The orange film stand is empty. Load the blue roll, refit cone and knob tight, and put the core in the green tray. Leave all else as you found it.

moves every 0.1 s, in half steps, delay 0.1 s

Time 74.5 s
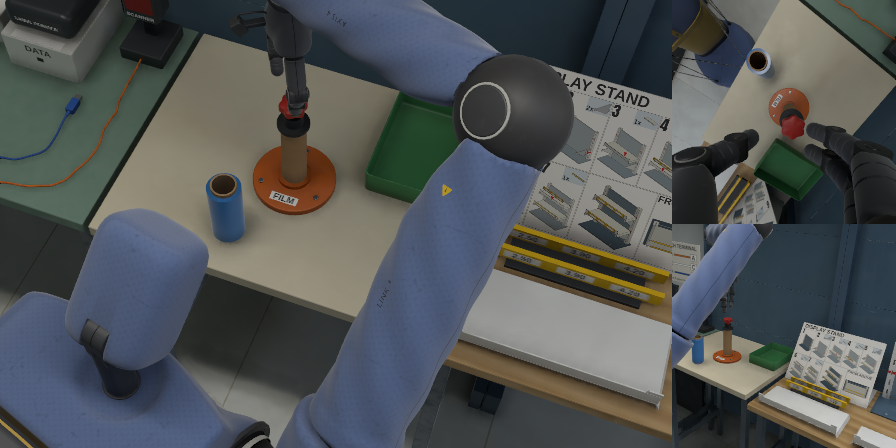C557 R491789500500600499481501598060t500456676i515538678m485538678e551689405

Rt500499500
Ri500504501m500504501
hold
Rt500499500
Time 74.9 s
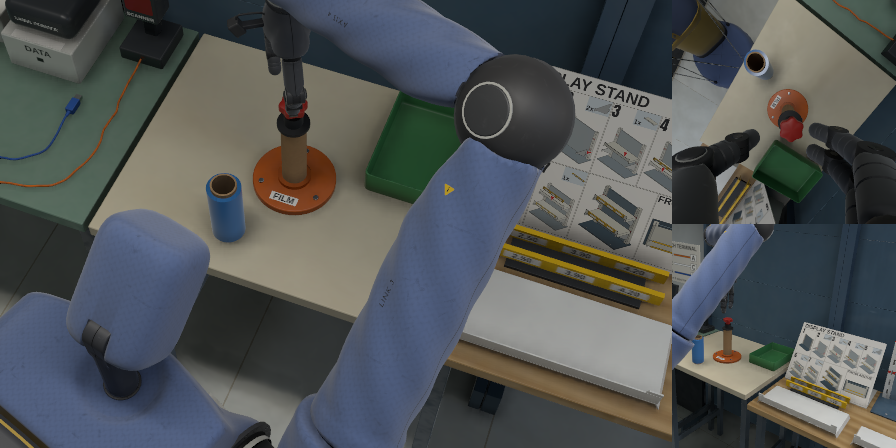C557 R491790500500600500481500598063t500457676i515542678m485542678e551690406

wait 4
R496496501
R494496499
hold
hold
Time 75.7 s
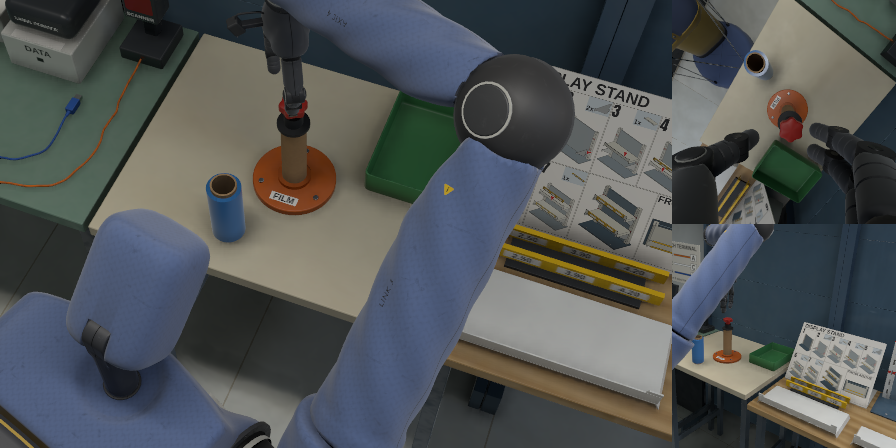C557 R491790500500600500481500598064t500456676i515542678m485542678e551690406

R497500502500504500500t500501500i500499500m500499500
R501516512500524500500t500502500i500498500m500498500
R503534519500548500500t500509499i500493499m500493499
R501546516500562500500t500502500i500498500m500498500e521542539
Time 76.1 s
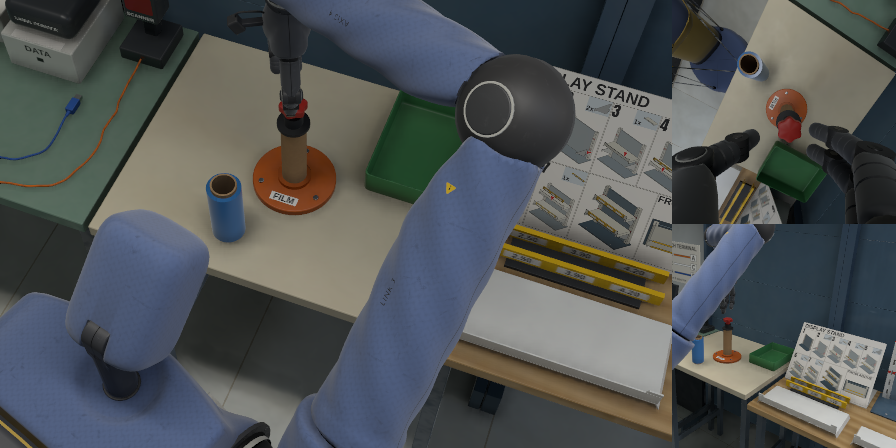C557 R491792502500600500494500600061t500457676i515541678m485541678e552692408

R498550508500562500500t500509499i500492499m500493499e522540533
R497544499500544500500t500498500i500501500m500501500
R499536498500520500500t500503500i500497500m500497500
R497524499t500509501i500490501m500490501
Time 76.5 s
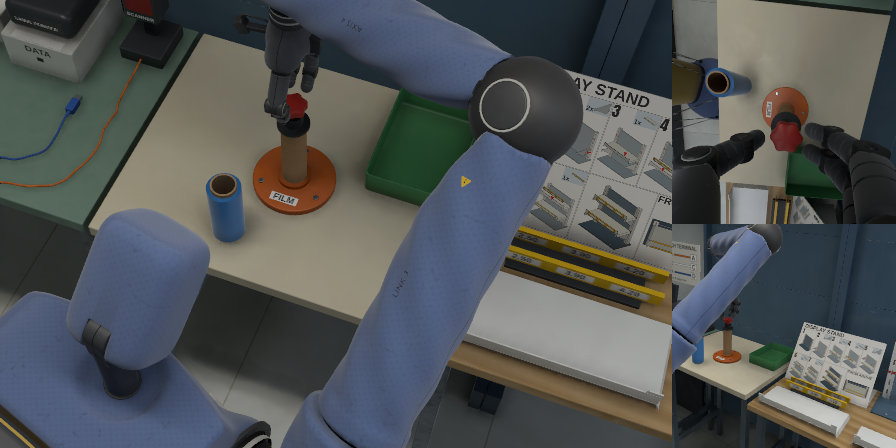C557 R492803504500600500532500595051t500463676i515536678m485537678e557700414

R496514501i500489500m500489500
R497504499t500503500i500498500m500498500
Rt500505498i500497498m500496498
R497500499t500514495i500491497m500489497
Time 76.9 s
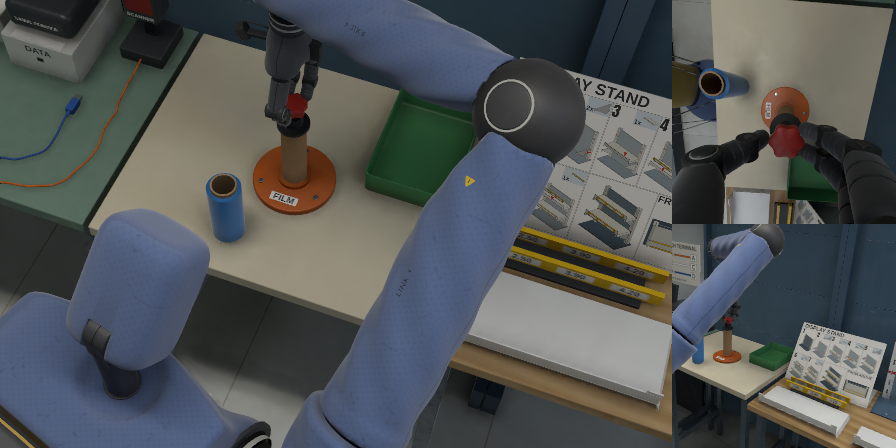C557 R492805504500600500533500595038t500469677i515529678m485531678e558702416

Rt500521492i500484495m500482495
Rt500515495i500490497m500487496
Rt500517494i500489497m500486496
R497498499500496500500t500520493i500487496m500483495
R497498499500472500500t500521493i500486496m500482495
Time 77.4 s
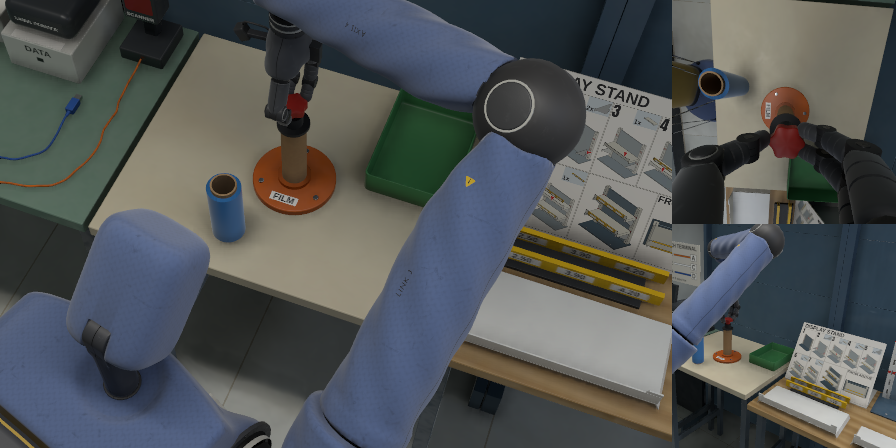C557 R492806504500600500532500595034t500472676i515526677m485529677e559702416

R499496498500444500500e487484492
R500496500502422499500m500483495
R500498500502406499500e477474487
R499498503500400500500
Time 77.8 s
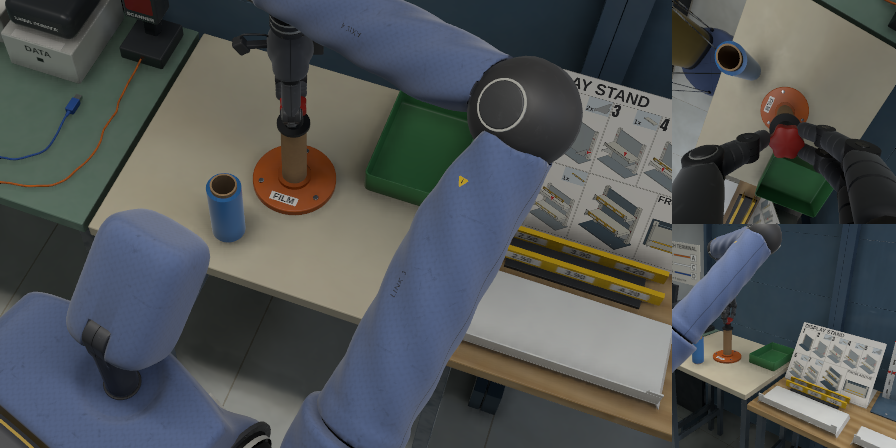C557 R492806503500600500487500599033t500471676i515526677m485529678e557699414

R499498503500400500500e473472484
R498498504500400500500
R496498505502400499500e468472485
R497496507502400499500
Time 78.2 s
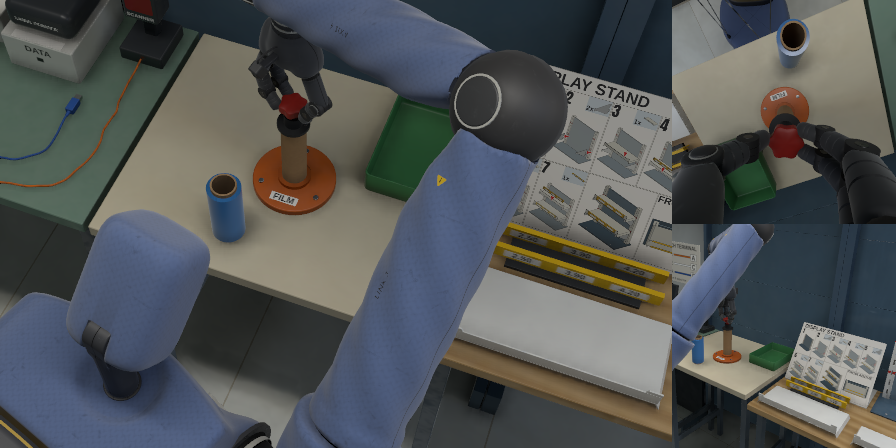C557 R493806503500600499422500562033t500471676i515525677m485528677e550693410

R497498507500400500500e468474485
R494498506501400502500
R493498507501400502500e466474484
R493498507501398502500e458474484
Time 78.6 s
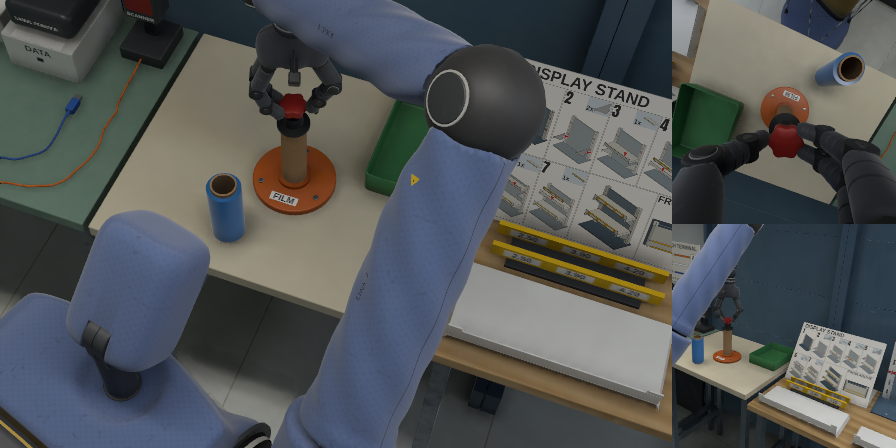C557 R493806504500600499400500491033t500470676i515525677m485528677e543686406

R490498507502396499500
R488498508501394502500
R487498506501396502500e459478489
R486498504501396502500e453476488
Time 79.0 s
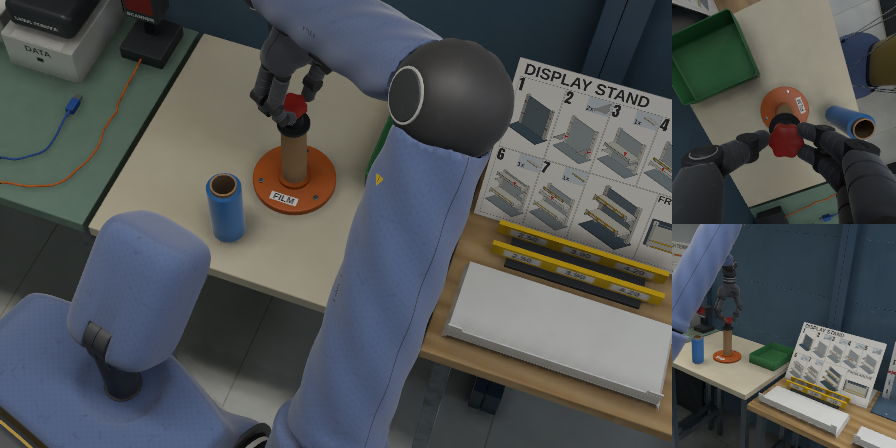C557 R494805505500600499436500423033t500471676i515525677m485528677e534681402

R485498503500394500500e453480488
R485498503500392500500e453484488
R484498501501392502500e452484489
R484498498501390502500e450484490
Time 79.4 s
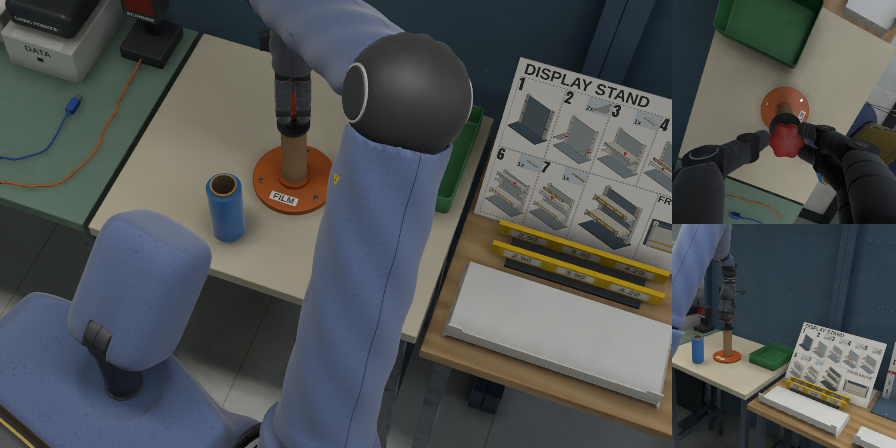C557 R493805505501600500512500401033t500471676i515526677m485528678e522675399

R484498498500390500500e448486491
R485498496500392500500e450490493
R487498494498392501500i500484495m500482495e450490493
R488498493498390501500e448492494
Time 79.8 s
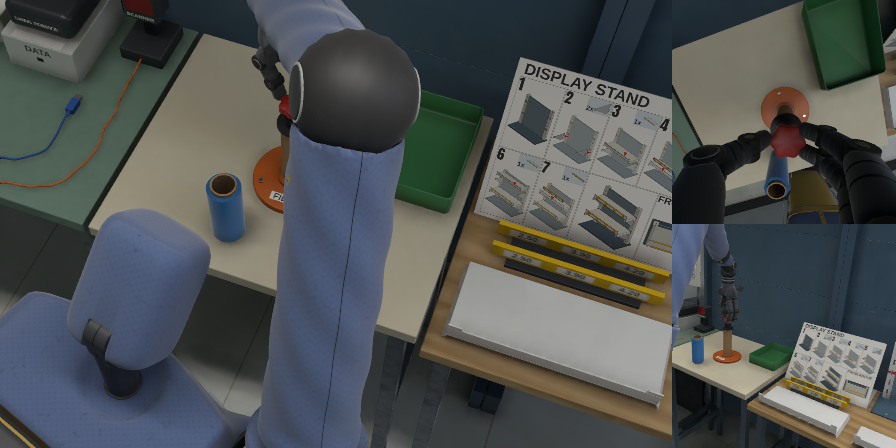C557 R492805505501600500582499442033t500473676i515527677m485529678e510672396

R490498492499390503500e448494494
R493498493499392503500
R493498493500392500500t500517494i500485496m500482495
R496498493500398500500t500508497i500493498m500492498e465500502
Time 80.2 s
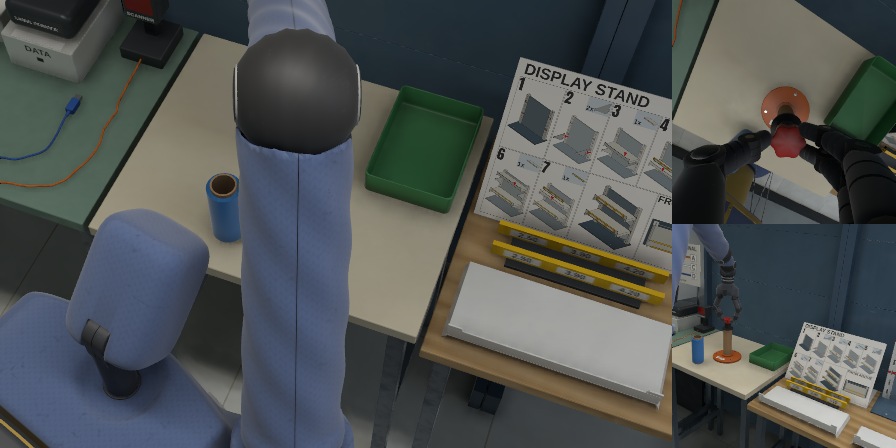C557 R492805505500600500598500522033t500473676i515527677m485530678e497670394

R497498495498410501500t500499500i500501500m500501500e492502506
R498498497498422501500t500498500i500502500m500501500e513502506
R498498497500450500500t500497500i500503500m500502500
R497500499500482500500t500497500i500503500m500503500
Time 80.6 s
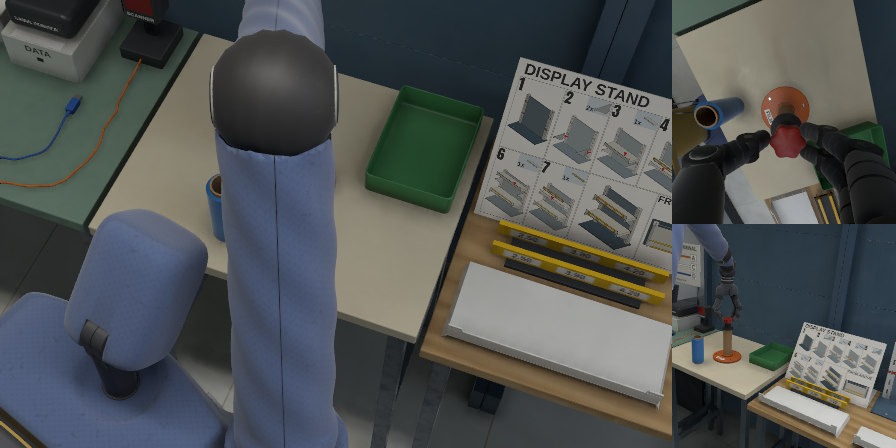C557 R491805504500600500565500576038t500471676i515529678m485532678e493669393

Rt500491500i500507500m500507500
Rm500507499
Rt500495500m500503499
R499498498500506500500m500499500
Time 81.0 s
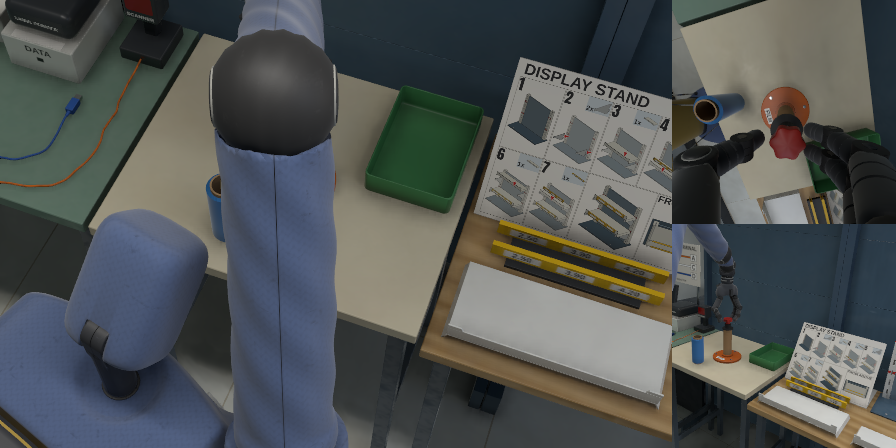C557 R491805504500600500562500578052t500462676i515536678m485539678e493670393

R499496498500542500500
R500498500500584500500
R500498500500604500500
R500498500500608500500
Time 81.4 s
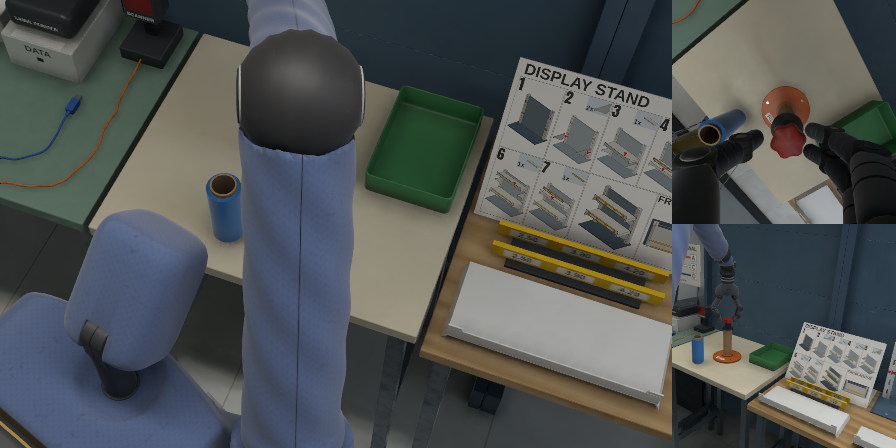C557 R492805504500600500589500545052t500462676i515537678m485537678e499670393

R499498498500608500500
R499498498500608500500
R497498499502608499500e552514513
R498498501501608497500
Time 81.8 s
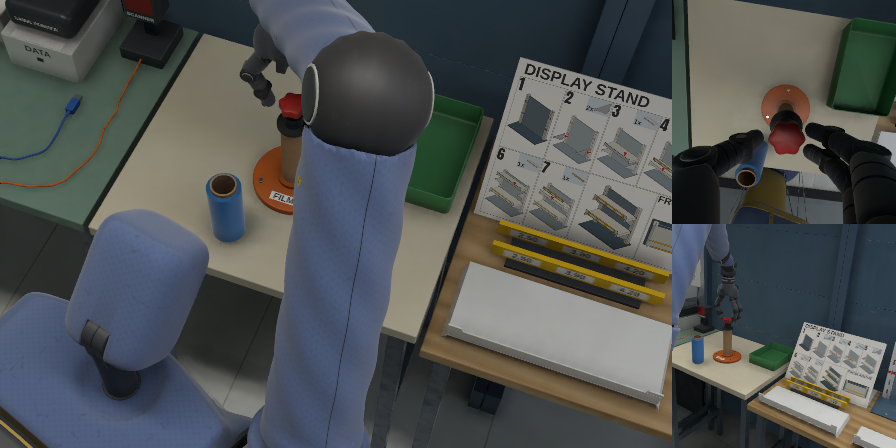C557 R492805504499600500593501464052t500462676i515537678m485537678e514672395

R497498499499606498500
R497498499500606500500e549522520
R497500499500604500500
R496498501500602500500
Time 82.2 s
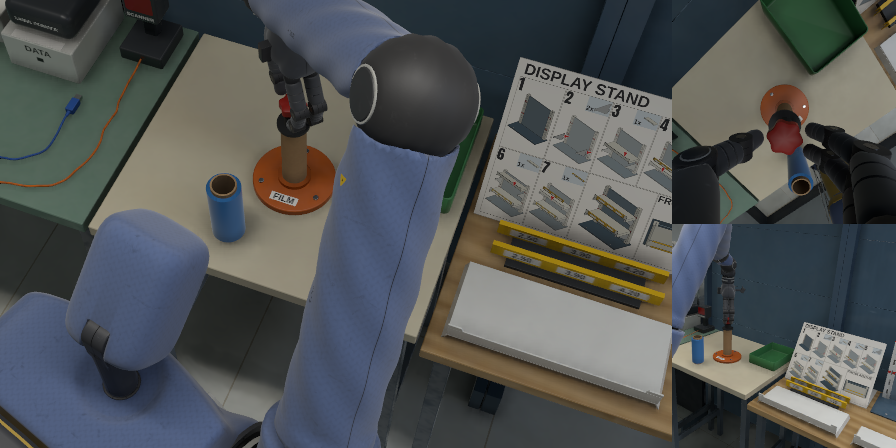C557 R492805504500600500537500407052t500462676i515537678m485537678e525675398

R496498501500602500500e540524521
R497498499499602498500
R497498499499604498500
R496500501500604500500e540530524
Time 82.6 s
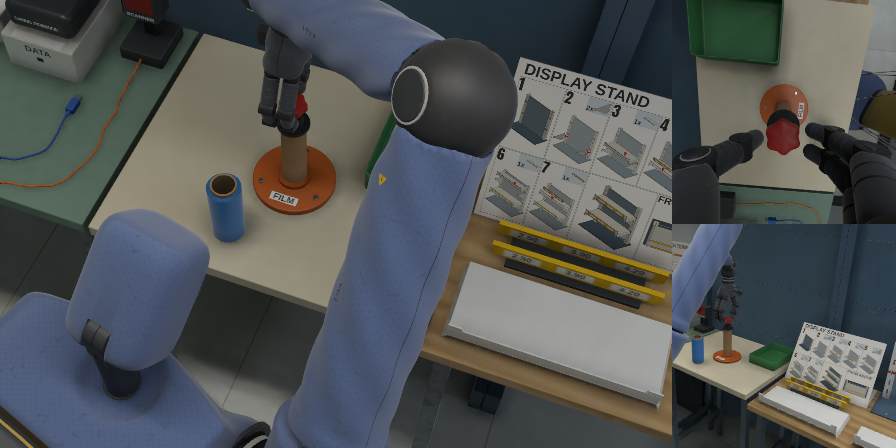C557 R492805504500600500460500408052t500462676i515537678m485537678e535680402

R496500501498602501500
R497498499498602501500
R497498499499600498500e530530523
R496498501499598498500
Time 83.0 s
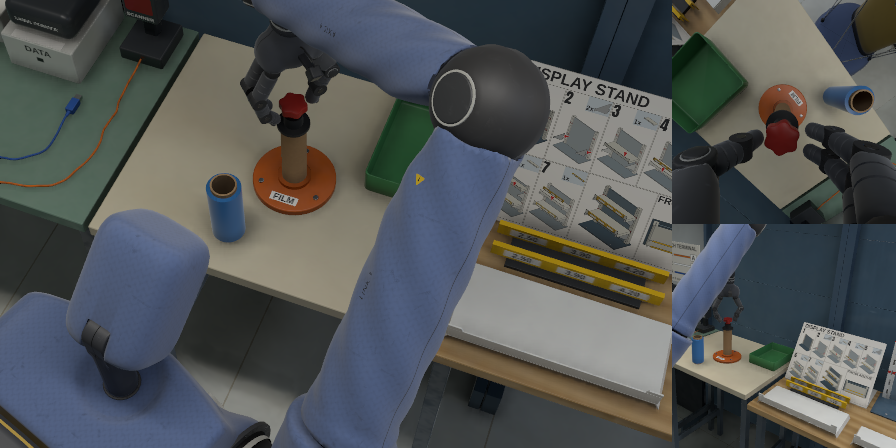C557 R492805504499600500407499464052t500462676i515537678m485537678e545687407

R496498501499598498500e524528522
R498500501500598500500
R497498499500598500500e528530520
R497498499500600500500
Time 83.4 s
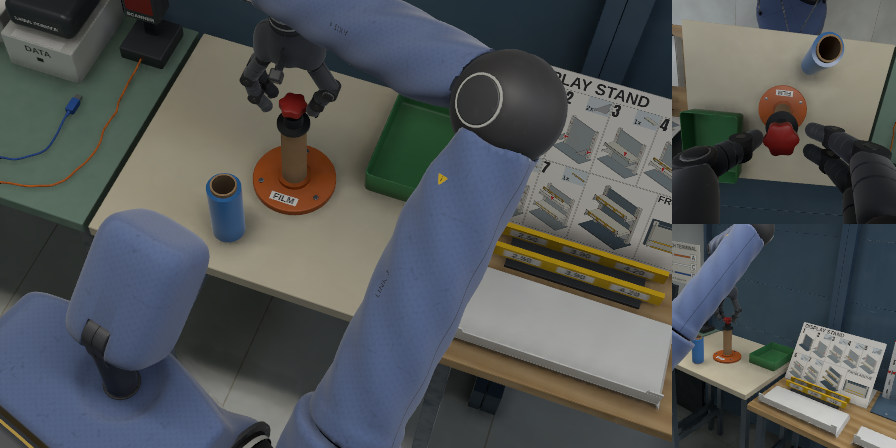C557 R492805505500600500408500539053t500462676i515537678m485537678e551693411

R496498501498598501500e522532522
R498500501498598501500
R497500499499598498500e519530521
R497498499499598498500
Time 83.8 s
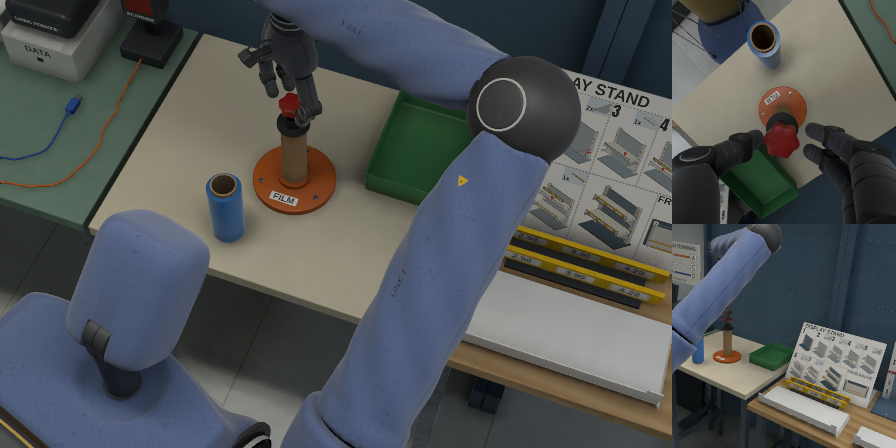C557 R492805505500600500460500592053t500462676i515537678m485537678e557700415

R497498499500590500500t500505500i500495500m500494500e514522514
R497498499500560500500t500511500i500488500m500488500e500498500
R497498499500532500500t500511500m500488500e487484492
Rt500503499i500498499m500497499
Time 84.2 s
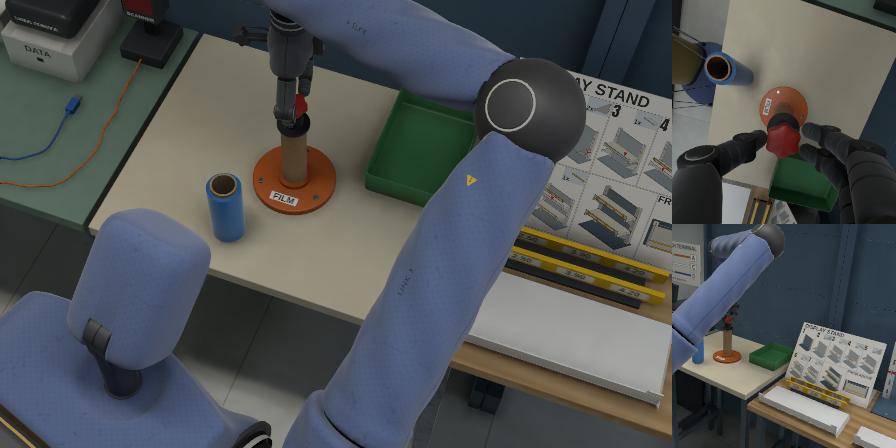C557 R492805505500600500515500599038t500469676i515529678m485529678e559703417

R497498499500502500500t500509497i500496498m500494498
Rt500518493i500490496m500487495
Rt500521493i500487496m500484495
R497498499500488500500t500521493i500486497m500483495
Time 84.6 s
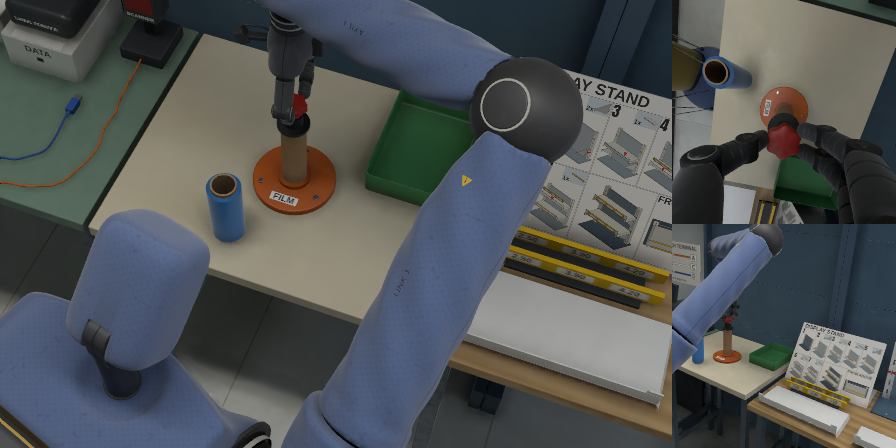C557 R492805504500600500518500598034t500471676i515525676m485528677e558702416

R497496499500450500500t500521493
R498496501502416499500i500488497m500483495e478474488
R497498502502404499500
R497496502500400500500e473470484
